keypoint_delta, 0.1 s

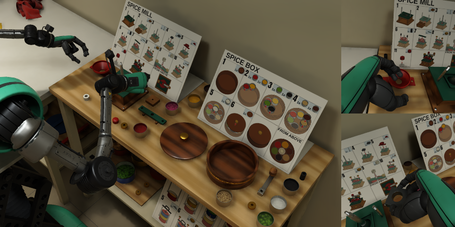R -130 1052 1185, -10 68 72, 99 0 13, 21, tips 14 27 124, 15 81 125, 6 45 62, -10 43 56, -22 41 51. L -378 1105 1385, 60 73 -31, -47 1 -88, 39, tips 15 -20 125, 24 -73 126, 6 -73 125, -10 -40 66, -22 -39 59. Base. Camera 1231, 0 72 69, 100 0 0

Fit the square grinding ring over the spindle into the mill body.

R466488523545500509516501496t504533487i504466492m500500500r500499500l501500501 L500499500497501497501501505t500500500i500500500r500500500l500500500 B500500500
